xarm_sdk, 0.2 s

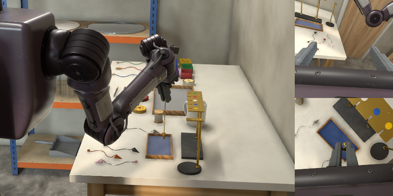R 590 -339 203, 35 -19 -92, -48 -87 -1, 9. L 460 130 216, -13 -98 -17, -96 8 28, 110. Camera -949 -570 750, 93 18 -33, 20 -98 3
right.set_servo_cartesian([590.1, -338.8, 203.3, -179.7, -23.1, -29.1])
right.set_gripper_position(66)
left.set_servo_cartesian([460.4, 129.5, 215.9, 121.7, -70.7, -37.8])
left.set_gripper_position(850)

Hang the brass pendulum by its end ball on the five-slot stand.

right.set_servo_cartesian([578.0, -372.6, 203.8, -180.3, -23.5, -31.1])
right.set_gripper_position(44)
left.set_servo_cartesian([460.5, 129.4, 215.6, 121.8, -70.7, -37.9])
